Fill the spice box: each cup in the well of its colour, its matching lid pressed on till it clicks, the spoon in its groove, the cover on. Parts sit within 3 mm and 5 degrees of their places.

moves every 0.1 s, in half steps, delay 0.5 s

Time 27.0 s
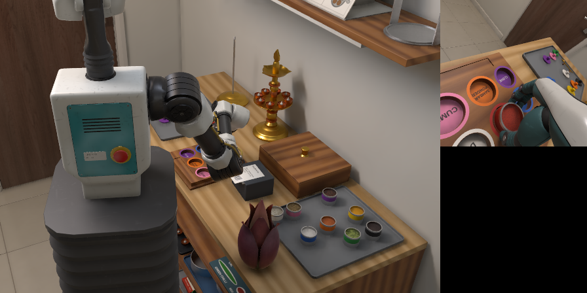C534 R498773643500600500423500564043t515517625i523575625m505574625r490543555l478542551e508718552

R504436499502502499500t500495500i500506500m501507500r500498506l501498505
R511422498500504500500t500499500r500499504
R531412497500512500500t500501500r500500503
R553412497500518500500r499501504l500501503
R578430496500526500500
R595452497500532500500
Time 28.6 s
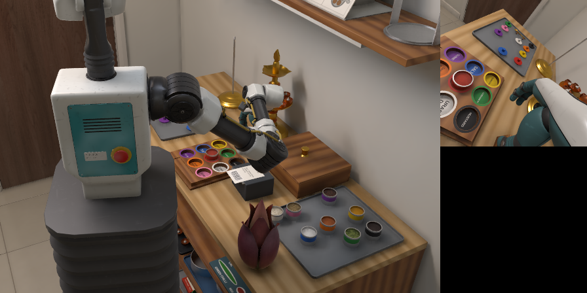C534 R538748643500600500460500592063t515508625i524586626m506586625r490541566l479539559e540699542

hold
hold
hold
hold
R496498498
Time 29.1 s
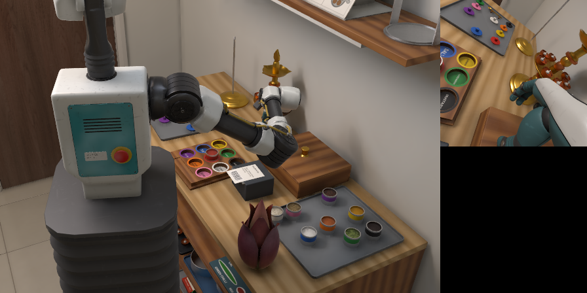C534 R553748643500600500475500597063t515508625i524586626m506586625r490540566l479539559e543696541

hold
R496498498
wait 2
B500500497
B500500489
B500500476
B500500463
B500499451
B499499441
B499499433
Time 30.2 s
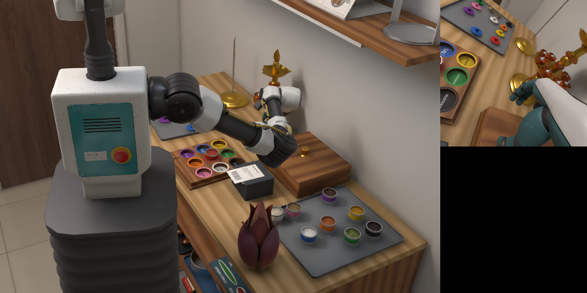C534 R553748642500600500476500597063t515508625i524586626m506586625r490540566l479539559e543696540

B499499427
B500499422
B500500420
B499500420
R496496501 B499499423
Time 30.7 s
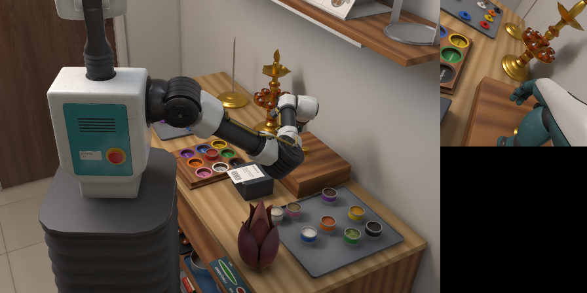C534 R573748621500600500492500600063t515508625i524586626m506586625r490540566l479539559e547696520

B499499427
B500499433
B500499442
B500499452
B500500464
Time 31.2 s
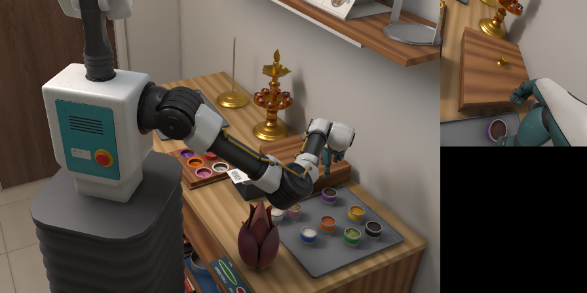C534 R598748578500600500520500598063t515508625i524586626m506586625r490540566l479539559e545696488

B500500477
B500500489
hold
hold
hold
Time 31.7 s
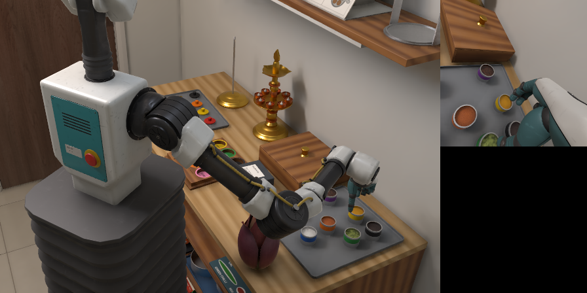C534 R609748541500600500540500592063t515508625i524586626m506586625r490540566l479539559e539696466

hold
hold
R498512501
R497530503
R497552503
